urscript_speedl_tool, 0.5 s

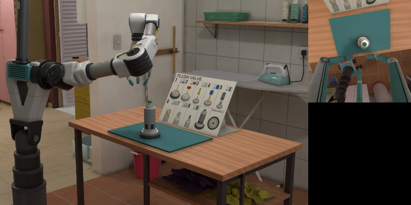R -77 387 2165, 0 100 0, 7 0 -100, 52, tips 0 -32 200, 28 16 200, -28 16 200. Base. Camera 671, 0 22 98, 100 0 0

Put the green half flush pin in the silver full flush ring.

halt
